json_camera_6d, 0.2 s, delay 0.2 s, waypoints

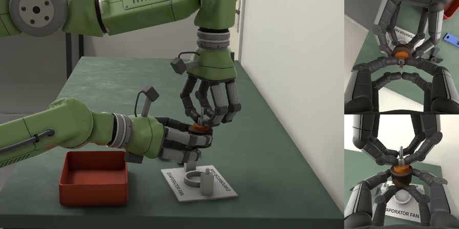R 45 54 1013, 86 15 50, 44 30 -85, 38, tips 18 -27 146, 18 27 146, -18 6 146, -18 -4 146. L 70 17 1016, -3 95 32, -59 -27 76, 12, tips 18 13 131, 18 -15 131, -18 -7 131, -18 8 131. Base. Camera 1306, 3 -95 -32
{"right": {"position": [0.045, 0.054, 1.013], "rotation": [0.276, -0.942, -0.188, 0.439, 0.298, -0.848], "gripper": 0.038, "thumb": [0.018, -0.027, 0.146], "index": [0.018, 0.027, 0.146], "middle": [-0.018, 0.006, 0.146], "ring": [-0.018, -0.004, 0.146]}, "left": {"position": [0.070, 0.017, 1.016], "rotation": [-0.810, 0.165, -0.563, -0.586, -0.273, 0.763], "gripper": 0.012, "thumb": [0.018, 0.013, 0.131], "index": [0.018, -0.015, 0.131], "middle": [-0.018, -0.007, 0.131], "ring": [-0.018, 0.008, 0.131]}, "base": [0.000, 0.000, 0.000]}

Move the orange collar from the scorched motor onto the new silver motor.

{"right": {"position": [0.045, 0.053, 1.012], "rotation": [0.283, -0.942, -0.178, 0.448, 0.294, -0.844], "gripper": 0.023, "thumb": [0.018, -0.004, 0.137], "index": [0.018, -0.006, 0.132], "middle": [-0.018, -0.023, 0.127], "ring": [-0.018, 0.026, 0.125]}, "left": {"position": [0.069, 0.019, 1.017], "rotation": [-0.809, 0.154, -0.567, -0.586, -0.277, 0.762], "gripper": 0.036, "thumb": [0.018, 0.026, 0.131], "index": [0.018, -0.027, 0.130], "middle": [-0.018, -0.025, 0.130], "ring": [-0.018, 0.025, 0.130]}, "base": [0.000, 0.000, 0.000]}
